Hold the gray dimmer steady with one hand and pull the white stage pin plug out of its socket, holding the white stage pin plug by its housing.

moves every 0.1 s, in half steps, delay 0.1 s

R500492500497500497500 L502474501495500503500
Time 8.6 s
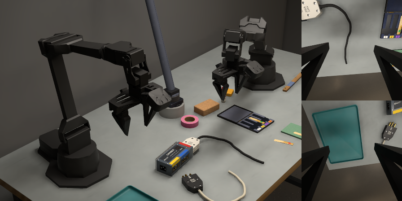C529 R483673529499600500575500566066 L556693610501600501575499566066

R501494511498504496500 L496468502490506502500
R504498527499512494500 L492460504486514504500
R510508545504524493500 L481458505479526503500
R514516561506534490500 L469456506475536505500
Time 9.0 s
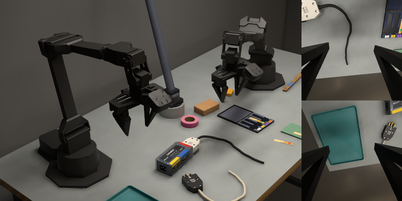C529 R484674530499600502577500563066 L555695610501600501577498563066

R519524574509540489500 L461460506472542505500
R526530581510542488500 L458468507471546504500
R530534585512544489500 L456472505472546503500
R530532585512544489500 L455472504472548503500
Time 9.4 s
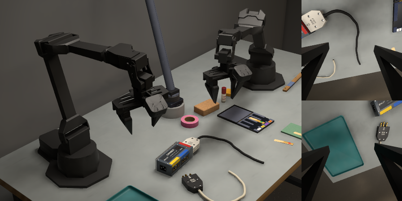C529 R487680540503600507590494544066 L550697610500600492590504544066

R529532584512544489500 L455474504473548504500
R526532581512544489500 L456476503472548505500
R526534581512544489500 L456476503472546505500
R529536581512544489500 L456476500471546504500
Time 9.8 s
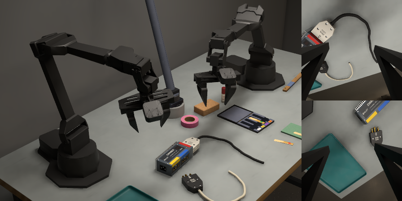C529 R492687553508599513598489519066 L543702610497599484598506519066

R531538581512544489500 L456476500471546504500
R534540578512544489500 L459478499472548505500
R534542575512544489500 L461478496472548505500
R533546569512544489500 L460478495474548507500
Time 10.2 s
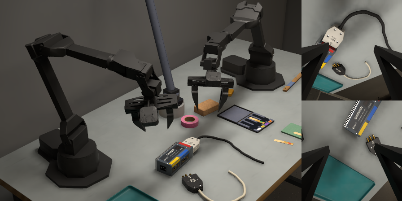C529 R497695564515597517599487493066 L537706610492597476600506493066

R531554565513544490500 L461480494474546507500
R528562560514544493500 L464484490474546507500
R529570556515544494500 L466498487475546505500
R529578550515546497500 L469518484479546503500
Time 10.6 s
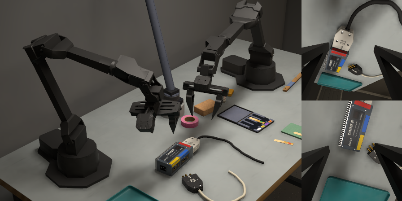C529 R501702573521596519594485471066 L533711609486595471595505470066

R527576543514542496500 L473528485483542502500
R523568535511536496500 L479536488486536501500
R519552524508526496500 L486536491492528501500
R514534514506518499500 L494522492
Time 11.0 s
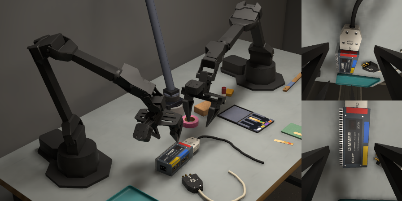C529 R506715580529594520583486447066 L528717607477591466584501446066

R509520508 L499506494496508502500
L501498496
R502506501501502498500
R500502503
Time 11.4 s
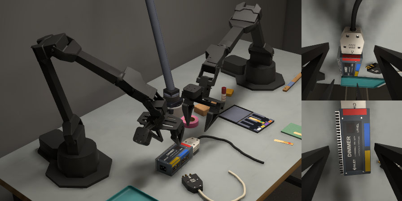C529 R507718581530593520580487442066 L528720606476591467581500442066

hold
R501508498 L496492492
R504518495 L492498485495500503500
R505530491497500497500 L485502480495498503500
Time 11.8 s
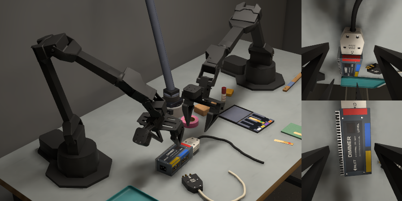C529 R507718581530593520580487442066 L528721606476591467581500442066

R505538491 L482504477
R504540493498502496500 L482504477
R502536494 L481504479492500504500
R507524495498502496500 L481504479
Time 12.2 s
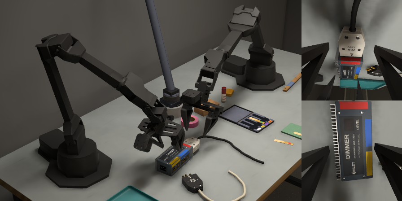C529 R508724580532593519580485442066 L526724604476591466582500442066

R516508493498502496500 L481504479
R518500494500500497500 L481506479493498502500
R517498496501500498500 L483506480
R515496497503500500500 L483508480492498504500
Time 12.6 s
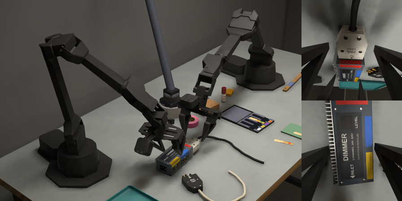C529 R508726579532593519580484442066 L525728602476590465582500443066

R514500496505500504500 L483508480
R512502495505500504500 L484504482
R512504495506500505500 L486500483
L489494485
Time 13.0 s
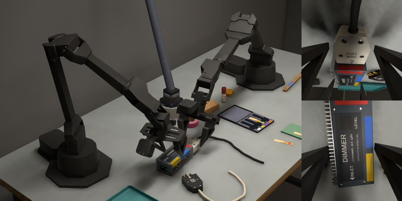C529 R509727579530593521580487442066 L524732600476590463582499443066

hold
hold
hold
hold
R510498498501500498500 L491480492
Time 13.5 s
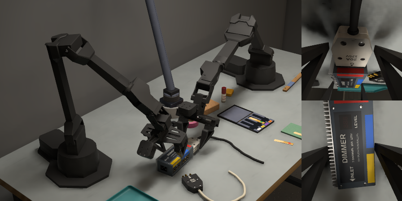C529 R509728579528593522581490442066 L523733599476590463582499443066

R508502496502500501500 L491480492495500503492
R508502496503500503500
L491482495
L491482495
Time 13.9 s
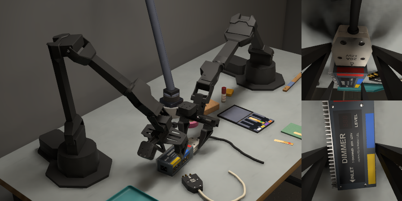C529 R509729579526594523581492442066 L523733599476590463582499443058

R508496499
hold
R508494499500502497460 L493482496496500502460
R510494498500502497460 L493482496496500502460
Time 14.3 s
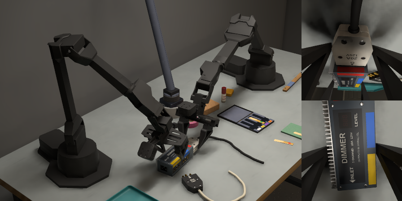C529 R509729579526594524581492442066 L523733599475589463582499443058

R510494498500502497490 L493482496496500502460
R510494498500502497490 L493482496497500503490
R508496499501500498490 L493482496497500503490
R507500498500500500500 L493482496497500503490
R504502498
R501506498500500503500
R500508497
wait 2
R495514491498500506500 L500484500500500500500
R488520483496500507500 L506486505503500497500
R485524480495500509500 L514490512507500495500
R482526475495500512500 L520492517509498492500
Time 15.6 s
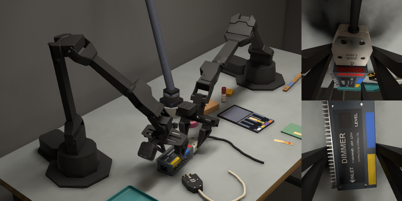C529 R509729579526594524581493442065 L523733599476590463583499444049

L520490519
L521484518
R482526477 L518474513501500498500
R485524480495500509500 L515464507496500502500
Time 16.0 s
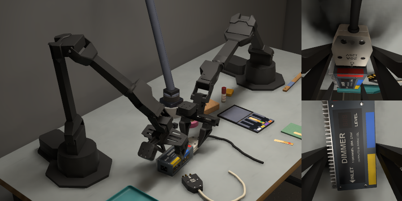C529 R509729579525594524581493442065 L524733600477591465583499444049

R487520484496500507500 L509454502489500507500
R489518488498500506500 L506446499487500510500
L504442495487500510500
R491516489
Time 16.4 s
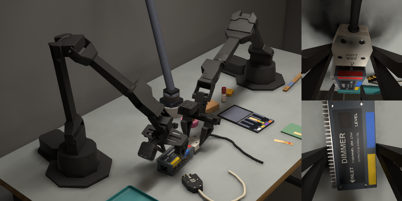C529 R509729579525594524581493442065 L525733602477591465582499443049

hold
hold
L501440496
R493514489 L507442504
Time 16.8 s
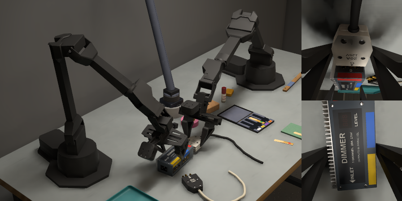C529 R509729579525594524581493442065 L526734603477590464582499443049

R495512491497500503500 L513446513
R496510492 L516448518489500507500
R498508493499500502500 L514454517492500506500
R499506492 L510460513
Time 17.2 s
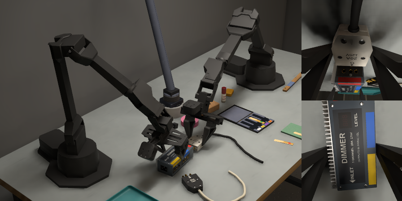C529 R509729579525594524581493442065 L528735606477590464582499443049

L506470508493500505500
L505478504495498503500
L503480500
hold
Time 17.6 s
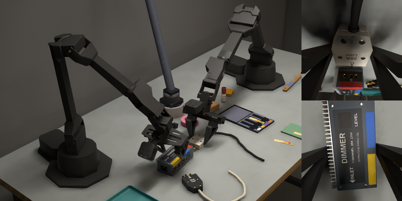C529 R509729579525594524581493442065 L530736609476590464582499443049

hold
R504500495500500500510 L500472497496500502517
R510496498501500498500 L498464496495500503500
R511494499 L497462495493500505500
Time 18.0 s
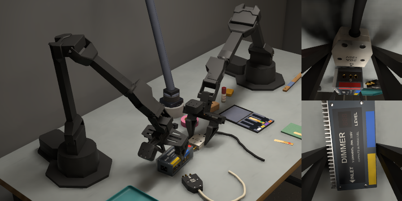C529 R509729579525594524581493442066 L530736609476590464582499443057

R513490500 L497458495
R514480499499500494500 L495444491492500506500
R514468496499502492500 L495428488489500507500
R514456496 L493410486
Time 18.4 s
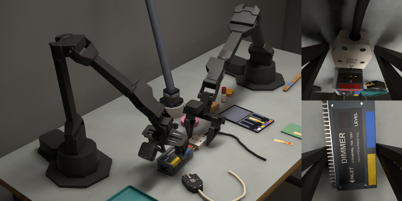C529 R509729579525594525581494442066 L530737609477590464582499443066

R514442499 L493392484488500508500
R511426496 L494374485
R508414494498500490500 L501366490
R499408486 L513368503489500507500
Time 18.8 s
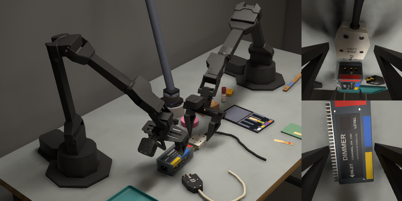C529 R509724579525594525581494441066 L530731609476590464582499443066

R488408477 L523376514491500505500
R482416472496500492500 L526388519
R481428473 L527406520
R487446481 L520422514
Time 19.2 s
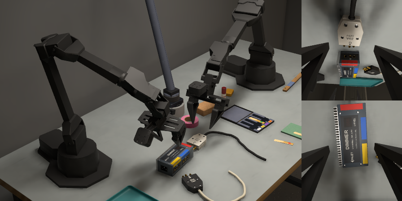C529 R506714576525594524581493442066 L533720612476590464582499443066

hold
hold
hold
R507476495
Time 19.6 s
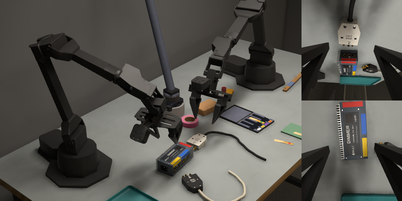C529 R504711575525594524581493441066 L535717614476590464582499443066

hold
hold
hold
hold
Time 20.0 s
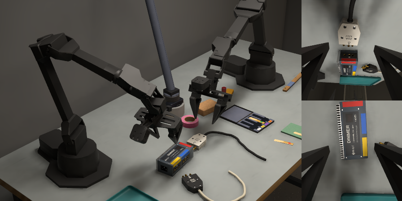C529 R504711575525594524581493441066 L535717614477590464582499443066

hold
hold
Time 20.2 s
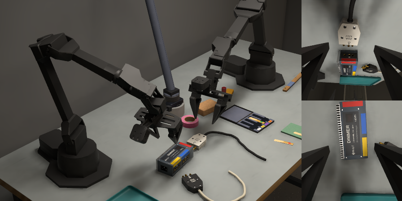C529 R504711575525594524581493441066 L535717614477590464582499443066

hold
hold
hold
hold
hold
hold
hold
hold
hold
hold
hold
hold
hold
hold
hold
hold
hold
hold
hold
hold
hold
hold
hold
hold
hold
hold
hold
hold
hold
hold
hold
R507480498498498493500
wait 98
L497454495493500505500
done
